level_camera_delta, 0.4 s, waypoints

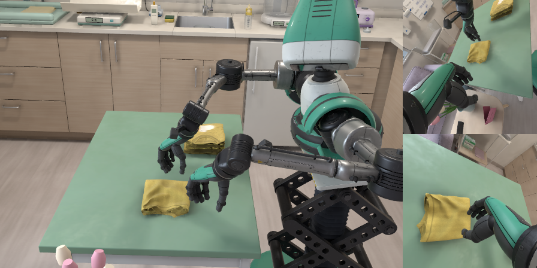R -68 754 1212, 16 98 -9, -86 19 47, 40, tips 15 19 124, 21 75 125, 4 75 125, -13 75 122, -28 76 109. L 44 663 918, 0 100 0, 62 0 -78, 39, tips 15 -20 124, 21 -74 125, 4 -74 125, -12 -75 122, -27 -76 109. Base. Camera 850, 1 46 89, 100 -3 0

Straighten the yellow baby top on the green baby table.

R485512523495554493500t500501500i500500500m500500500r500500500l500500500 L500500500500500500501t500500500m500500500r500500500l500500500 B500500500
